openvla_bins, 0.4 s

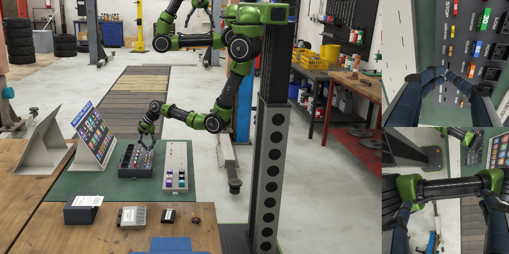R 47 -545 1972, -1 94 33, -100 0 -3, 126, tips 0 -75 146, 12 74 147, -12 74 147. L -231 111 1994, 4 94 34, -100 4 -1, 0, tips 0 9 145, 12 -7 147, -12 -8 146. Base. Camera 1647, 2 -94 -33

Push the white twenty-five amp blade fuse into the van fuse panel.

128 128 128 128 128 128 255 128 128 128 128 128 128 128 128 128 127 134 129 128 128 128 0 128 128 128 128 128 128 128 128 128 128 128 128
